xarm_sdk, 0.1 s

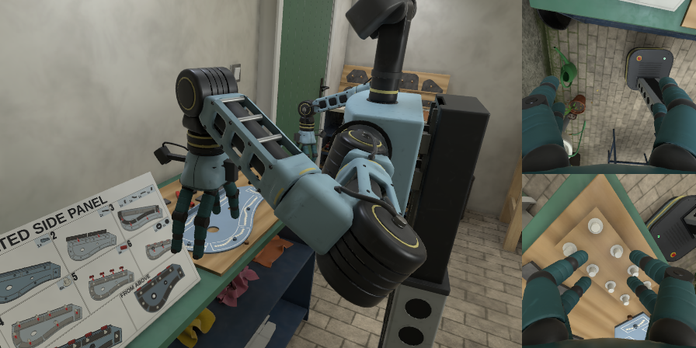R 339 -546 902, -4 8 -100, -69 72 8, 47, tips 19 -32 132, 19 32 131, -19 31 131, -19 -31 131. L 272 409 1124, 0 0 -100, 0 -100 0, 112, tips 19 66 131, 19 -66 131, -19 -66 131, -19 66 131. Base. Camera 16 884 1444, 31 -87 -38, -93 -35 5
right.set_servo_cartesian([338.5, -545.9, 902.3, 175.2, 1.5, -136.1])
right.set_gripper_position(358)
right.move_thumb(18.7, -31.8, 131.6)
right.move_index(18.6, 31.5, 131.4)
right.move_middle(-18.6, 31.2, 131.3)
right.move_ring(-18.6, -31.4, 131.3)
left.set_servo_cartesian([272.2, 409.1, 1123.6, -180.0, 0.1, 0.0])
left.set_gripper_position(850)
left.move_thumb(18.6, 66.1, 131.0)
left.move_index(18.6, -66.1, 131.1)
left.move_middle(-18.6, -66.1, 131.1)
left.move_ring(-18.6, 66.1, 131.0)
base.move(0.0, 0.0, 0.0)

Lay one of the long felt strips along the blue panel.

right.set_servo_cartesian([346.9, -557.7, 897.6, 179.8, -0.3, -129.5])
right.set_gripper_position(357)
right.move_thumb(18.7, -32.0, 131.7)
right.move_index(18.6, 31.7, 131.4)
right.move_middle(-18.6, 31.6, 131.6)
right.move_ring(-18.6, -31.6, 131.4)
left.set_servo_cartesian([272.1, 409.0, 1123.6, -180.0, 0.2, 0.0])
